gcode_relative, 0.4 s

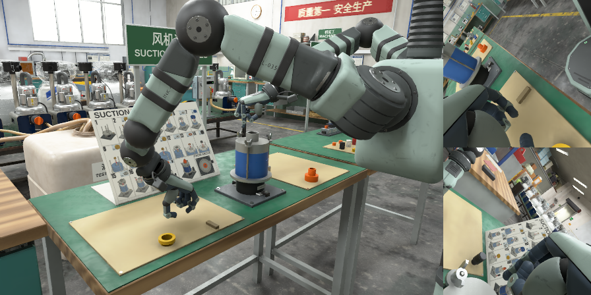R 507 41 227, 18 24 -95, 55 78 30, 0, tips 18 37 68, 15 38 104, 5 37 62, -8 34 56. L 415 349 57, 0 0 -100, 4 100 0, 15, tips 14 -20 90, 14 -59 92, 6 -37 63, -8 -34 55. Base. Camera -163 769 416, 70 -67 -26, -69 -73 1

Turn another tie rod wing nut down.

T1 G91 G1 X36.1 Y-22.9 Z-3.5 A-0.2 B0.2 C15.8 S0.0
T1 M100 (index) 0.3 -1.0 -0.4
T2 G91 G1 X-0.7 Y1.1 Z-0.1 A0.0 B0.0 C0.0 S15.7
M100 (base) 0.3 -0.5 -0.1
